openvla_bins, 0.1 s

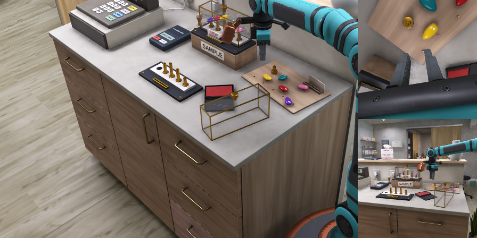R 315 -243 1850, 9 77 63, -7 64 -77, 26. Base. Camera 1971, -10 -77 -63

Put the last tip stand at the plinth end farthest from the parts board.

134 131 132 128 128 128 61 128 128 128
